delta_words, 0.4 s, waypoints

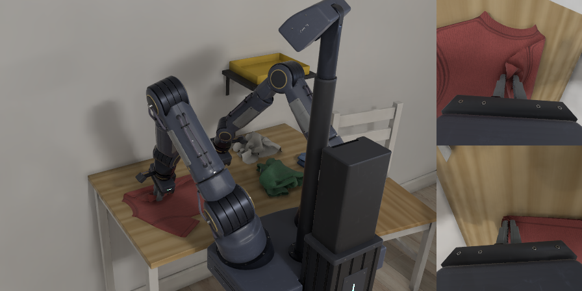R -1 960 1629, -20 92 34, 48 39 -79, 4. L -195 959 1437, -21 92 33, -48 -39 79, 16. Base. Camera 985, 1 47 88, 100 -2 0

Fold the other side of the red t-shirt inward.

R right 2 near 3 tipnear 10 tipright 6 open 12 L right 3 up 1 near 5 tipnear 9 tipright 6 B500500500
